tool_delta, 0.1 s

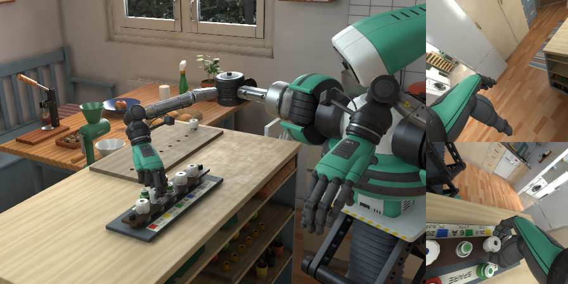R -178 668 1283, -1 100 1, 45 1 -90, 39, tips 16 19 124, 25 72 125, 7 74 125, -10 42 56, -22 41 51. L 195 449 771, 0 100 0, 77 0 64, 96, tips 15 12 123, 21 -106 124, 4 -106 125, -13 -107 122, -28 -104 102. Base. Camera 747, -1 38 93, 100 2 0

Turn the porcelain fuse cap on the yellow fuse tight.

R500500498499500445504t500498500i500502500m500502500r500499502l500499502 L500500500 B500500500
